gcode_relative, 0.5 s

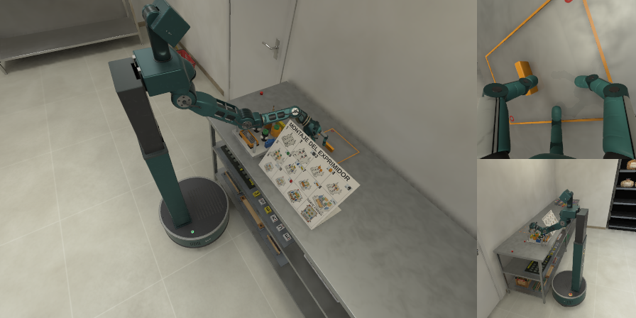R 716 -266 28, 31 -37 -88, -56 68 -48, 68, tips 0 -43 152, 37 21 151, -35 20 152. Base. Camera -98 -848 1005, 29 54 -79, 90 -44 3

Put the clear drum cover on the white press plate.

G91 G1 X11.9 Y11.6 Z-0.2 A0.0 B0.0 C0.0 S73.5
M100 (index) 0.9 0.2 2.0
M100 (middle) -2.1 1.0 1.3
